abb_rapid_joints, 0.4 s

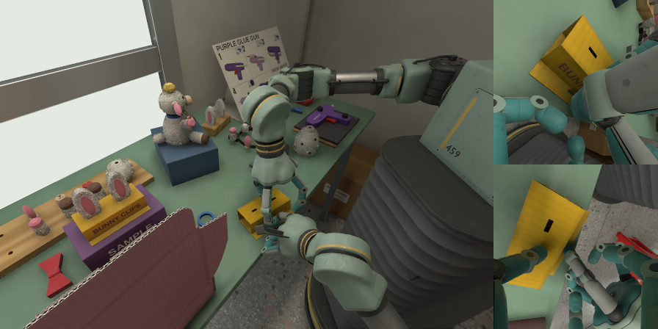R joints 82 22 -76 90 -120 110 93, 491 -26 63, -14 26 -95, -47 83 30, 74, tips 0 -46 146, 39 22 146, -39 22 146. L joints 39 23 -39 111 -140 89 -45, 489 -17 12, 20 -75 -64, 16 -62 77, 10, tips 0 1 147, 17 -10 108, -17 -10 108. Torso joints 257. Base. Camera 617 318 516, -11 -74 -66, -99 12 2
T_ROB_R: MoveAbsJ [81.9,22.1,-75.7,90.5,-119.6,110.0,93.2], vmax, fine, tool0;
T_ROB_R: g_MoveTo 74.4;
T_ROB_R: Set_thumb [0.0,-46.0,145.6];
T_ROB_R: Set_index [38.8,22.4,146.2];
T_ROB_R: Set_middle [-38.9,22.3,146.3];
T_ROB_L: MoveAbsJ [39.3,23.1,-38.8,110.8,-140.2,88.9,-45.3], vmax, fine, tool0;
T_ROB_L: g_MoveTo 10.1;
T_ROB_L: Set_thumb [0.0,0.7,147.2];
T_ROB_L: Set_index [16.6,-9.5,108.3];
T_ROB_L: Set_middle [-16.7,-9.6,108.1];
Set_torso [257.1];
Set_base [0.0,0.0,0.0];

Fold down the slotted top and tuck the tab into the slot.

T_ROB_R: MoveAbsJ [81.3,21.4,-75.5,90.5,-119.5,109.6,93.9], vmax, fine, tool0;
T_ROB_R: g_MoveTo 73.7;
T_ROB_R: Set_thumb [0.0,-45.6,146.4];
T_ROB_R: Set_index [38.7,22.3,146.2];
T_ROB_R: Set_middle [-38.8,22.1,146.4];
T_ROB_L: MoveAbsJ [39.2,22.9,-39.1,110.2,-140.4,88.8,-45.4], vmax, fine, tool0;
T_ROB_L: g_MoveTo 12.4;
T_ROB_L: Set_thumb [0.0,-3.5,145.0];
T_ROB_L: Set_index [16.2,-10.0,108.4];
T_ROB_L: Set_middle [-16.6,-9.5,108.9];
Set_base [0.1,0.1,0.0];
